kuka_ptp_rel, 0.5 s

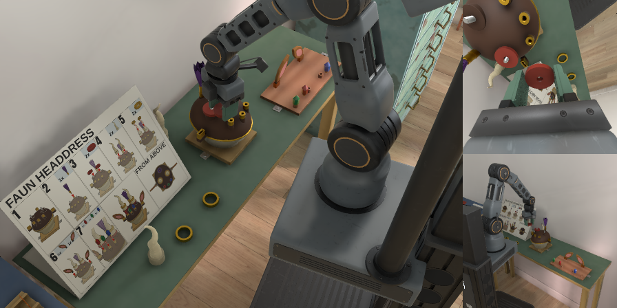R joints 12 12 128 1 41 -74, 397 -72 220, 0 1 -100, -87 50 1, 43. Torso joints 517. Base. Camera 32 754 1152, 24 -58 -78, -92 -38 0

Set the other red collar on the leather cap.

PTP_REL {A1 12.70, A2 11.28, A3 -13.33, A4 -0.52, A5 2.31, A6 -15.01}
GRIP(33.4)
